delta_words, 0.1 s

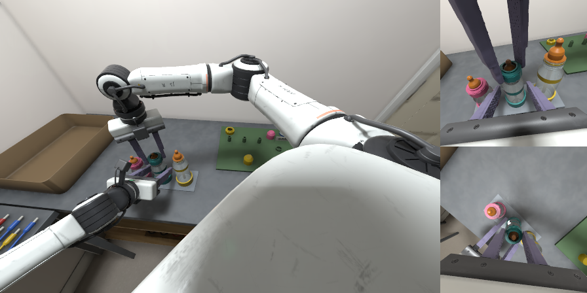R -230 391 333, -1 100 1, 86 0 51, 48. L -231 460 327, 9 57 82, 99 0 -11, 72. Base. Head -47 45. Camera 527, 0 71 70, 100 0 0

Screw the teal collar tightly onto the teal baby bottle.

R down 7 close 5 L right 1 down 4 away 5 tipaway 0 B500500500 E501500
